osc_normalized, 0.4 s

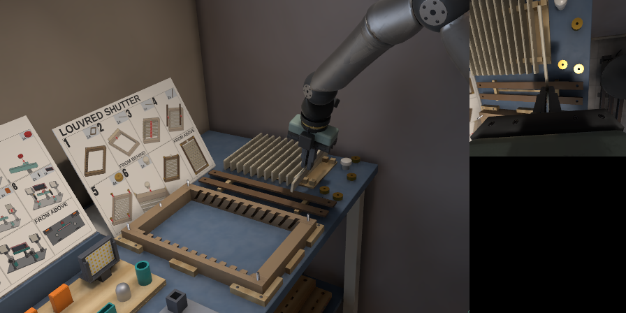R 566 -118 909, 21 -13 -97, -98 -2 -21, 5. Base. Camera 118 818 1459, 52 -73 -45, -83 -55 -8

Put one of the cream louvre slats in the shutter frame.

[-0.149, 0.566, -0.020, -0.048, -0.214, -0.001, 1.00, 0.000, 0.000, 0.000]
